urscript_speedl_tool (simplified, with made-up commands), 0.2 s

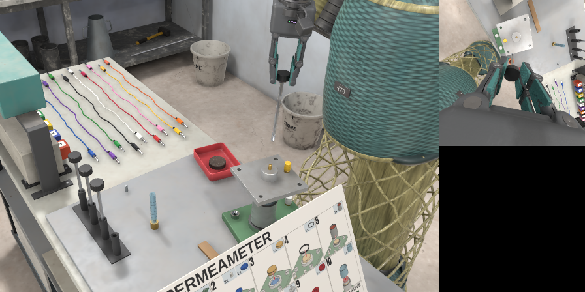R 150 419 842, -2 100 -1, -99 -2 13, 27. Base. Camera 840, 2 59 81, 100 -4 0

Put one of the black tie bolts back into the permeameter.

speedl(in_tool([-0.022, -0.043, 0.142, -0.01, 0.00, -1.21]), a=5)
rq_move(208)
set_base([0.000, 0.000, 0.00])
